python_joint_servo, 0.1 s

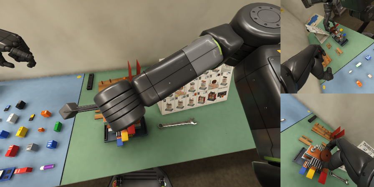R joints 110 5 -93 127 -112 92 -66, 308 76 201, -1 3 -100, 99 17 0, 43, tips 15 17 124, 24 74 125, 7 76 126, -10 43 56, -22 41 51. L joints 113 72 -86 81 130 -103 -69, 406 403 317, 0 0 -100, 0 100 0, 30, tips 16 -16 107, 16 -78 108, 7 -43 74, -10 -41 66, -21 -39 60. Torso joints 260. Base. Head 0 48. Camera 104 3 562, 62 0 -79, 0 -100 0
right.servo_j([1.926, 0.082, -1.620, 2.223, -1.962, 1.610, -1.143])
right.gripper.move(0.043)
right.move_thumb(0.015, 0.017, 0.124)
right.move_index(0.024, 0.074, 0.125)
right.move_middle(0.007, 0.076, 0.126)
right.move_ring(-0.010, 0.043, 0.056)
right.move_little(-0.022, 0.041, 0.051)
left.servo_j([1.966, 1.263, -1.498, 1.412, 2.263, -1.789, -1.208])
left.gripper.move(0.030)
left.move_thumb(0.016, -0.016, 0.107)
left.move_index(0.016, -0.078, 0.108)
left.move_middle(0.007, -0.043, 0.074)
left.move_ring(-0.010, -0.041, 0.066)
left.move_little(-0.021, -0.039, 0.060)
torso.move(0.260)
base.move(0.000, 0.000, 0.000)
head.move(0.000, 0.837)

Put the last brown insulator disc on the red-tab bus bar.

right.servo_j([1.917, 0.065, -1.640, 2.212, -1.969, 1.613, -1.142])
right.gripper.move(0.028)
right.move_thumb(0.016, 0.031, 0.122)
right.move_index(0.023, 0.068, 0.124)
right.move_middle(0.007, 0.069, 0.123)
right.move_ring(-0.010, 0.043, 0.055)
right.move_little(-0.021, 0.041, 0.052)
left.move_thumb(0.016, -0.015, 0.107)
left.move_index(0.016, -0.078, 0.107)
left.move_middle(0.007, -0.044, 0.073)
left.move_little(-0.021, -0.039, 0.059)
head.move(0.002, 0.837)
